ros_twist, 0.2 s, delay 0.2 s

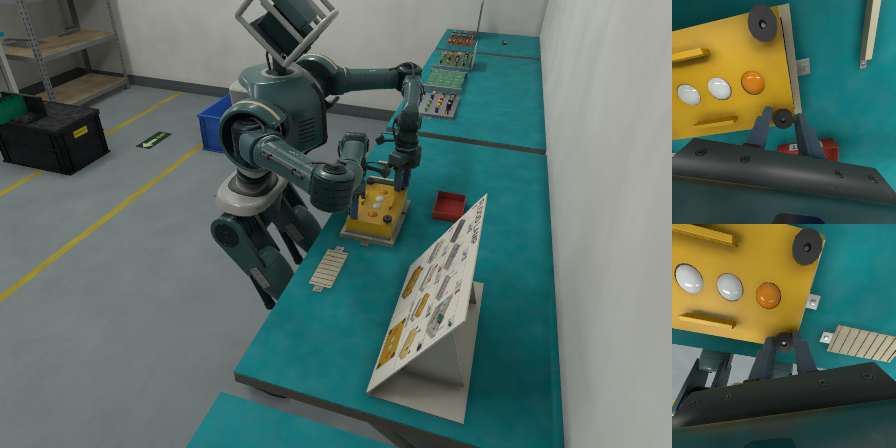R 279 -96 77, 1 0 -100, 42 -91 1, 25. L 380 95 78, 0 -2 -100, 39 92 -2, 33. Base. Camera 583 -1194 826, -25 78 -57, 95 32 2

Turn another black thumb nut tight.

right_twist: {linear: {x: 0.000, y: 0.000, z: 0.000}, angular: {x: 0.04, y: 0.01, z: -2.10}}
right_gripper: {position: 0.020}
left_twist: {linear: {x: 0.000, y: 0.000, z: 0.000}, angular: {x: -0.02, y: 0.03, z: 2.08}}
left_gripper: {position: 0.033}
cmd_vel: {linear: {x: 0.000, y: 0.000}, angular: {z: 0.00}}
